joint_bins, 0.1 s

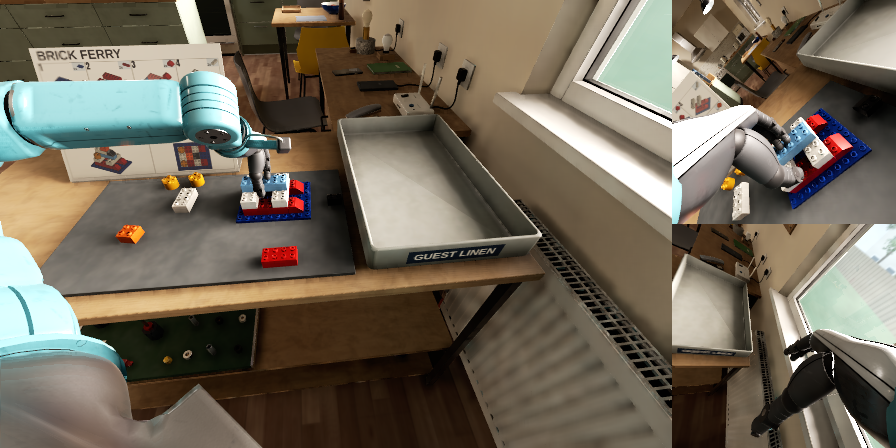R joints 145 34 -81 108 -84 100 -105, 465 -115 349, 0 0 -100, 100 0 0, 96, tips 15 -12 123, 21 106 124, 4 106 125. L joints -34 97 49 128 55 -83 85, 484 424 89, 2 2 -100, -78 -62 -2, 41, tips 15 -19 124, 21 -75 126, 4 -75 126. Torso joints 173. Base. Camera 195 45 427, 58 40 -71, 56 -83 0

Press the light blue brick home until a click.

128 128 128 128 128 128 128 255 128 128 128 128 128 128 128 128 128 131 128 129 127 131 126 125 109 128 128 128 128 128 128 128 128 128 128 128 128 128
